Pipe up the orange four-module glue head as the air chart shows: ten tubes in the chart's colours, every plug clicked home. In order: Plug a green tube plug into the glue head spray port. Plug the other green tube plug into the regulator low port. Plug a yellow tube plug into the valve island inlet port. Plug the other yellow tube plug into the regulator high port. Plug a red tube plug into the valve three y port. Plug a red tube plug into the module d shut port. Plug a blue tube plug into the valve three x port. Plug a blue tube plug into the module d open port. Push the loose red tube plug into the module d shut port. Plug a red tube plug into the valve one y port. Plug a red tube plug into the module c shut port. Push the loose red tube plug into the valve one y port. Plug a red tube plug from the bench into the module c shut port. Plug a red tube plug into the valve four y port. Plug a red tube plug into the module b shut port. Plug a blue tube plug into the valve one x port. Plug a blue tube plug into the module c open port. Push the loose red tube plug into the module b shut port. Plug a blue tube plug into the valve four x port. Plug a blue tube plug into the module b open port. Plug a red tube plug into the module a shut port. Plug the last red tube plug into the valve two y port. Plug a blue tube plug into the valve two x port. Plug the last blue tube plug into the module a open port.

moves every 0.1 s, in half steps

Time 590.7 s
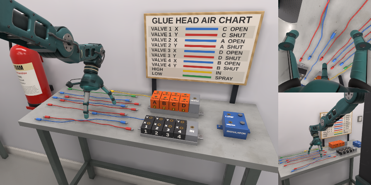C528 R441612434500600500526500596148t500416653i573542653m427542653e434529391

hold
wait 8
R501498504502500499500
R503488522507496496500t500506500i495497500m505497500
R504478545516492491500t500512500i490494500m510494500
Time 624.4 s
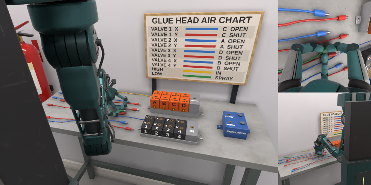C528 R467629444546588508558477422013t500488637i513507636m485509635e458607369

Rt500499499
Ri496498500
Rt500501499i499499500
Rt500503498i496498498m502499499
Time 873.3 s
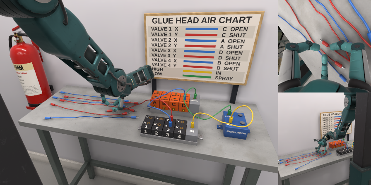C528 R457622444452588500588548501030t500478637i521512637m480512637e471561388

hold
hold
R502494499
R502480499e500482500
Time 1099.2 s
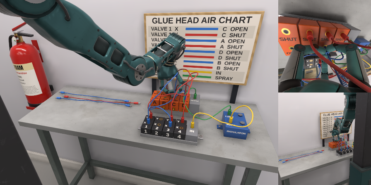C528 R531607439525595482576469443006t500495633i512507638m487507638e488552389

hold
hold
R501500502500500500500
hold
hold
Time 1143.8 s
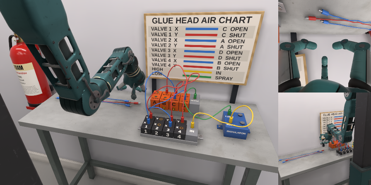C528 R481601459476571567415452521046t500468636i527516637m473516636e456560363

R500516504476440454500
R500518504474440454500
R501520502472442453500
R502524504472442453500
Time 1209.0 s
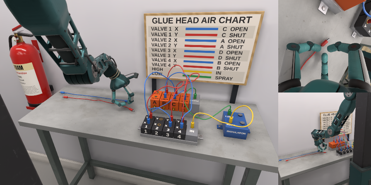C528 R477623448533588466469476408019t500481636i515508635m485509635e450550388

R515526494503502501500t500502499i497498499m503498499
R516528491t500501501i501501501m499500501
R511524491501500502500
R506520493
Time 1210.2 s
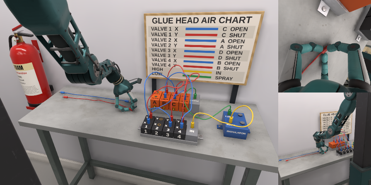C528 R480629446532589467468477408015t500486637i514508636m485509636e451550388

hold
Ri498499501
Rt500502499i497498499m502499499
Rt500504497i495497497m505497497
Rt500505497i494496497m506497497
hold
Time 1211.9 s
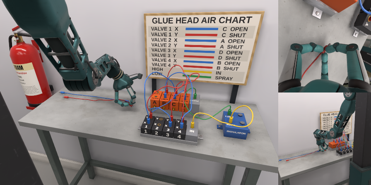C528 R480621447528592474454489412010t500487636i511506634m487508636e451554381

R512436504548562495500t500504497i500500501m504495496
R514438507548562495500t500505497i498499500m505495496
R520442511548562495500m505495496
R527444513548560495500m505495496
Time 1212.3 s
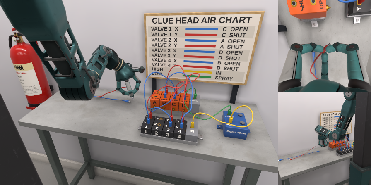C528 R483608448524597496421518441010t500487636i511506635m487508636e450557374

R536450513548560495500m505495496
R543456515548562495500i499499500m505494496
R549466519547562493500m505494495
R555476518548562495500m505494495
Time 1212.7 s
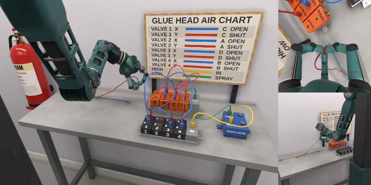C528 R492598452531593518406533489010t500487636i510506635m487508636e451557374

R560490514548560495500m505494495
R561502511548560495500i500500501m505494495
R568516506545556494500m505494495
R571528505542550496500m505494496
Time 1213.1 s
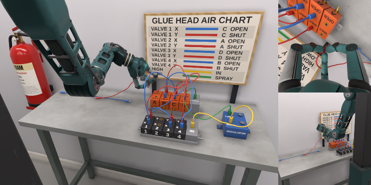C528 R505598455545583532414531540010t500487636i510506635m487508636e454555378

R566530503525532498500t500504497i501501501m504495496
R553522502i501500501m505494496
R529512501502502499500t500505497i496498497m506497497
R509504501t500504498i496498498
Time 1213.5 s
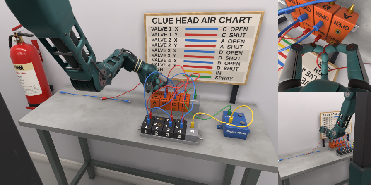C528 R517603455550579535421527555010t500487636i511506635m487508636e457553381

Ri497498498m504498498
hold
Rm505497497
hold
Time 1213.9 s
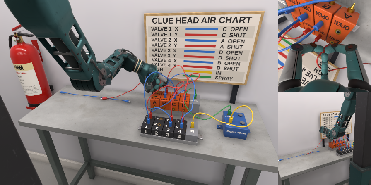C528 R516603455551579535421527555008t500487637i508505634m487508636e457553381

hold
R497504497497498499500
R491508495497496497500
R492510497497496497500
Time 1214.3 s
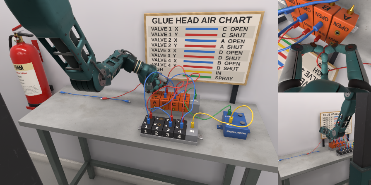C528 R516603455551579534420528553008t500487637i508505634m487508636e457554381

R497508503
R501506508
R503504507
R502504506
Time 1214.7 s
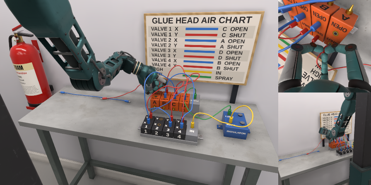C528 R516605456551579534420529553008t500487637i508505633m487508636e457553382

R502502504
R502502504
R501504502
R500504500
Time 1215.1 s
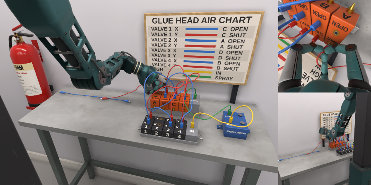C528 R516605456551579534420529553008t500487637i508504633m486508636e457553383

R496502495
R495502493498498501500t500505497
R492504492497498503500i499499500m506497496
R492504492496500506500i498499500m507496496
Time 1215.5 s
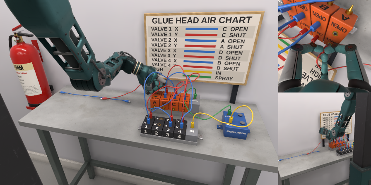C528 R515605456550579534419529552008t500488637i508504633m487508636e457553381

R492504492494500507500i498499499
R493506494494500507500t500506496
R493506494495500509500
hold
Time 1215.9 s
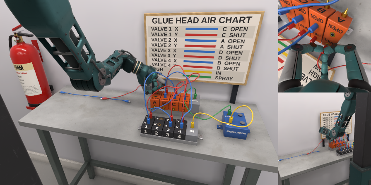C528 R514605454547583532418527551006t500487637i506503632m487508636e457553382

R497504497497500503500
hold
hold
R499506498496506510500
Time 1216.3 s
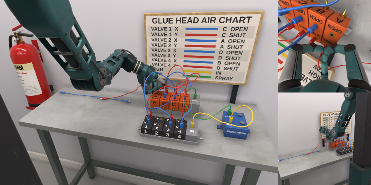C528 R514605454546583531418526551006t500488637i506503632m487508636e457553382

R499508498491508521500
R499508498489506524500
R499508498486502523500
R499506498485502521500
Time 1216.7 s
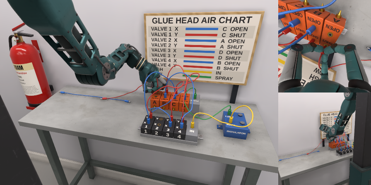C528 R513606454534591524417518553006t500488637i506503632m487508636e461550387

R497504499486500519500
R497504497490500513500
R497504497
hold
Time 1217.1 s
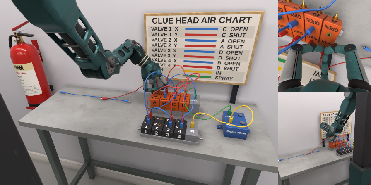C528 R513606454526595518416514552007t500488637i506504633m487508636e463547390

hold
hold
R500500500500500500500
hold
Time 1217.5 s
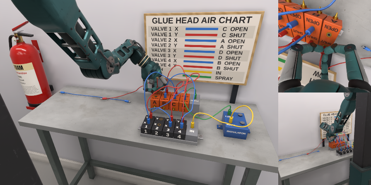C528 R513606454526595518416514552007t500488637i506504633m487508637e463547390

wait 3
Rt500504497i501501501m505497496
Rt500499499i506503503m501499499
Rt500494500i509505504m498501500
Rt500494500i509505503m497502500
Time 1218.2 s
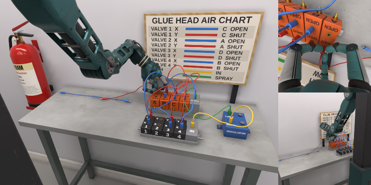C528 R513606454526595517416514552014t500484636i512507635m486508637e463547390

Rt500494500
Rt500497500m498501500
Rt500499500
hold
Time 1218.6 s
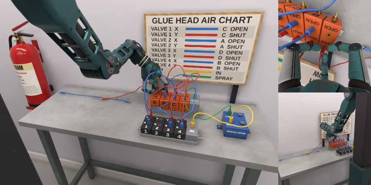C528 R513606454526595517416514552021t500480637i516509636m483510637e463547390

R501500502497502503500t500501500
R503498501495504509500
R503498503494506511500
R503496503494508511500
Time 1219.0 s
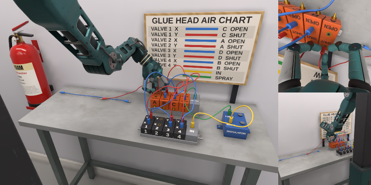C528 R513606454521597513417511554021t500481637i516509636m483510637e465545393

R504496505494508511500m501500500
R506494504493506509500
R504496505493506509500
R503494503494506511500
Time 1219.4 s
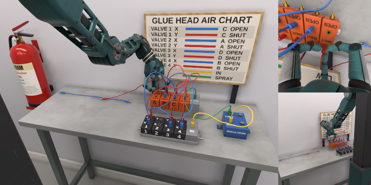C528 R514605455515599508419507558020t500481637i516509636m484509636e468539398

R503496503
R503498501499502503500
hold
hold
Rm499501500
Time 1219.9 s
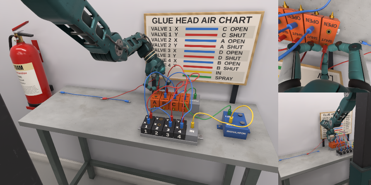C528 R514605455512599507419506559020t500481637i516509636m484509636e470537400

hold
hold
hold
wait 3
R498500501t500503500i498499500m502499500
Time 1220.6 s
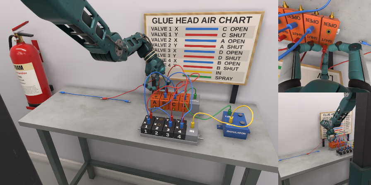C528 R514605455512599507419506559020t500481637i516509636m484509636e470537400

Rt500505500i496498500m504498500
Rt500505500
Rt500504500i496498500m504498500
Rt500499500i496498500m499500500
